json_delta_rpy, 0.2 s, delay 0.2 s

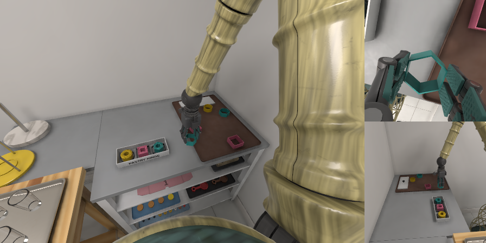R 569 -276 942, -2 -1 -100, -4 -100 1, 57. Base. Head -24 41. Camera 127 -34 1479, 69 -31 -66, -41 -91 0

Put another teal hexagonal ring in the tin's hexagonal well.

{"arm": {"position": {"x": 17.7, "y": 45.2, "z": -3.0}, "rotation": {"roll": -0.4, "pitch": 0.2, "yaw": -0.9}, "grip": 0.47}}
